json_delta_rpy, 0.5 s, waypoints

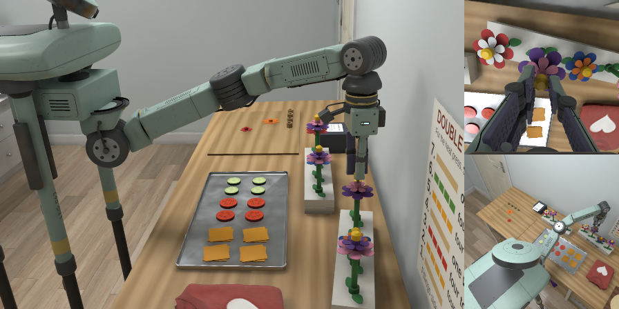R 867 -85 1027, 0 0 -100, 23 -97 0, 16. Base. Camera 867 -1030 1479, -26 88 -40, 96 25 -7

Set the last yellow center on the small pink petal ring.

{"arm": {"position": {"x": 0.3, "y": -0.6, "z": -10.0}, "rotation": {"roll": -0.1, "pitch": -0.1, "yaw": 0.1}, "grip": 0.07}, "base": {"forward": -0.1, "left": 0.2, "turn_left": 0.0}}
